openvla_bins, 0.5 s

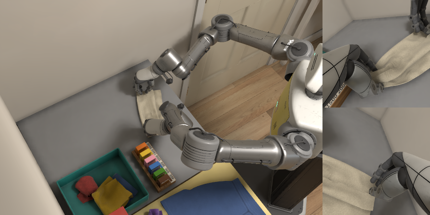R -81 -76 1767, -6 55 83, -100 2 -8, 9, tips 16 38 134, 25 63 135, 6 63 136, -11 64 132. L -32 98 1688, -1 30 95, 99 10 -2, 12, tips 15 -30 133, 17 -71 134, 7 -47 73, -11 -43 65. Base. Camera 1504, 6 -52 -85

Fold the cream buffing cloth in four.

127 129 129 128 127 126 23 128 128 128 128 128 128 128 129 128 128 128 128 130 127 125 128 125 127 58 128 135 128 127 122 128 128 128 133 128 128 132 128 128 128
